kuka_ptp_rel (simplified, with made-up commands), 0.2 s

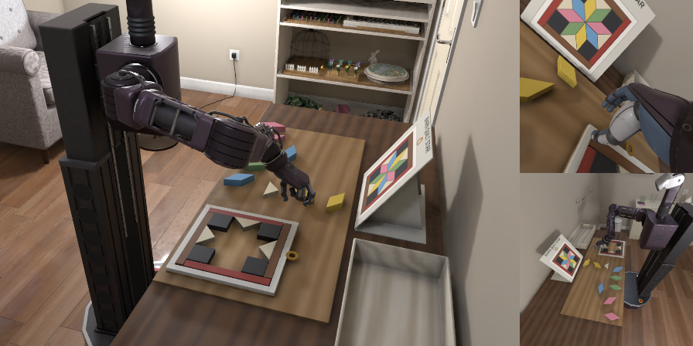R joints 91 30 -118 121 35 -77 112, 467 -51 98, 4 0 -100, 100 -8 4, 42, tips 12 12 104, 20 67 105, 5 67 105, -8 34 56, -18 33 50. Torso joints 643. Base. Camera 554 -1068 824, -15 83 -54, 98 20 3

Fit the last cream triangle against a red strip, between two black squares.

PTP_REL {A1 0.51, A2 -8.89, A3 -0.01, A4 -1.49, A5 3.74, A6 -3.31, A7 5.32}
